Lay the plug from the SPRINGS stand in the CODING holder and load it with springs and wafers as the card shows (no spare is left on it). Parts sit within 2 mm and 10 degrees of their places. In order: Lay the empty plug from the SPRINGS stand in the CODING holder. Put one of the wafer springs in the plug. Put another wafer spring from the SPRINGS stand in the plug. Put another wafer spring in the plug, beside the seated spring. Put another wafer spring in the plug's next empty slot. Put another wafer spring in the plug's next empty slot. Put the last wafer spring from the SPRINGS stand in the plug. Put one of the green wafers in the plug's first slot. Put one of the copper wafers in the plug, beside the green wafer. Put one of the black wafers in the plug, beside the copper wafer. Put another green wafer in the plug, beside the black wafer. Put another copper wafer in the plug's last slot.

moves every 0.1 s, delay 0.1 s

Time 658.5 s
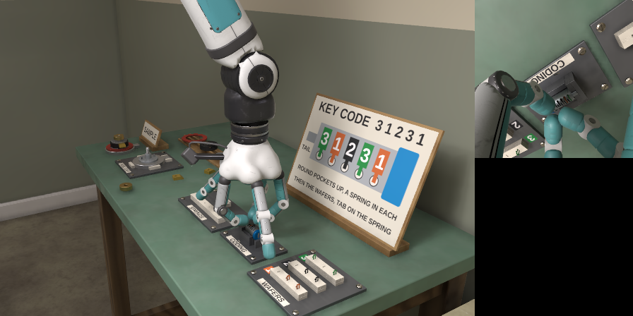C521 R506596422501600501586499551010t500487633i613464630m508510633r492510633l387463629e451450396

R514500486r498503500
R522499478499500501500
R530499470
R536500466499500502500
R537500464498500503500
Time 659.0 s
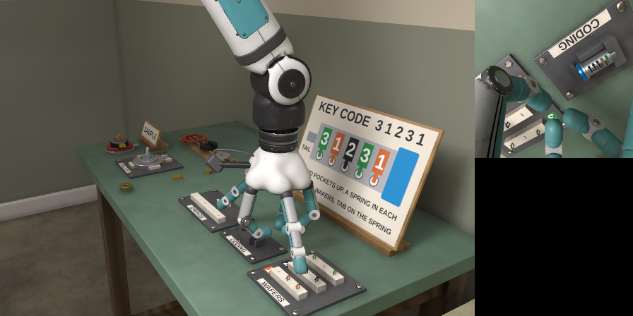C521 R517596411500600500586500551018t500483633i613464630m510514633r490514633l387463629e455454390

R536501465498500503500
R534503468498500503500
R524508477498500503500
R513511487498500503500
R505511494498500502500
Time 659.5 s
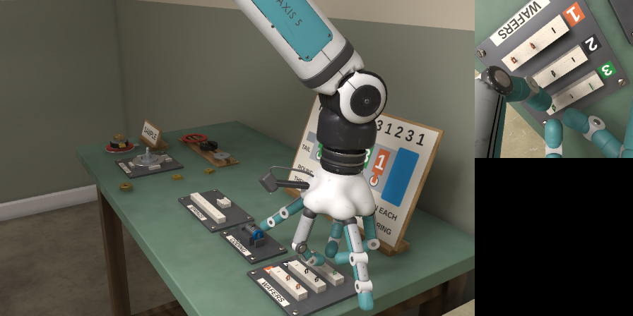C521 R534599395493600497586508551018t500483633i613464630m510514633r490514633l387463629e462468381

R501508498498500501500
R499505500
R499502501
hold
R499500500
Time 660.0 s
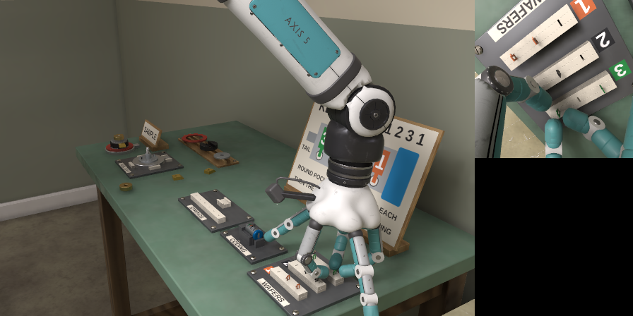C521 R535602394491599495586511550018t500483633i613464630m510514633r490514633l387463629e464475381

hold
hold
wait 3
R498498500
hold
hold
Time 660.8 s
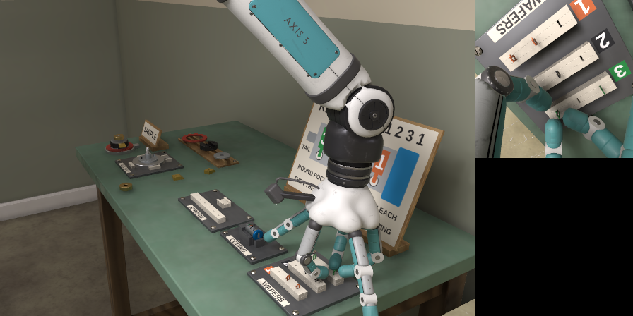C521 R535603394491599494586510550018t500483633i613464630m510514633r490514633l387463629e464475381

hold
Rt500504500m497497500r502497500
Rt500505500m497496500r503496500
Rt500505500r503496500
Rt500502498m498498498r502498498l500500501
Rt500505496i498501502m496495496r503496496l502501503
